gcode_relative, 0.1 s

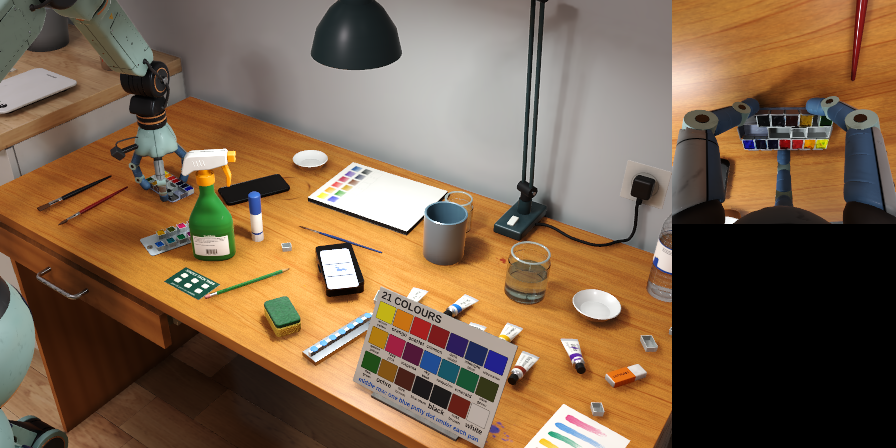R 525 111 764, 0 0 -100, 67 74 0, 70, tips 0 -40 146, 34 17 146, -44 25 146. Base. Camera -443 -1009 1615, 68 47 -56, 56 -83 -1

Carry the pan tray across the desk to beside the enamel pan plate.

G91 G1 X0.0 Y0.0 Z0.0 A0.0 B0.0 C0.0 S94.6
M100 (thumb) 0.0 -8.3 0.1
M100 (index) 7.4 5.4 0.0
M100 (middle) -5.8 3.5 0.0
